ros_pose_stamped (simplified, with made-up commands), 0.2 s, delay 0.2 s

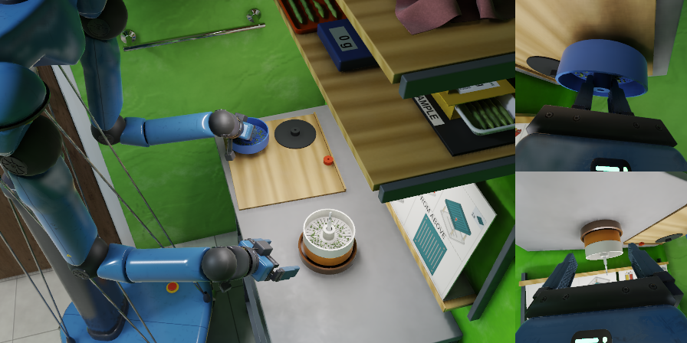R 520 -118 135, 51 55 -66, -73 68 0, 94. L 372 395 65, 21 64 -74, -95 32 0, 29. Base. Camera 599 -849 1258, -11 67 -74, 99 12 -4
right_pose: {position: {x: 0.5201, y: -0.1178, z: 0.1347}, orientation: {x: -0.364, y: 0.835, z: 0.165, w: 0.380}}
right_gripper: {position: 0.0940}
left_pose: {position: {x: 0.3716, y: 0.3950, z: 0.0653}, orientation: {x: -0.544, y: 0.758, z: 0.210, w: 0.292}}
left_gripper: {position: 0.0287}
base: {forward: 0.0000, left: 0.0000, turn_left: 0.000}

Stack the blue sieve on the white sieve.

right_pose: {position: {x: 0.5200, y: -0.1180, z: 0.1350}, orientation: {x: -0.363, y: 0.834, z: 0.165, w: 0.380}}
left_pose: {position: {x: 0.4100, y: 0.3429, z: 0.1055}, orientation: {x: -0.459, y: 0.813, z: 0.178, w: 0.312}}
left_gripper: {position: 0.0013}
base: {forward: 0.0000, left: -0.0001, turn_left: 0.000}
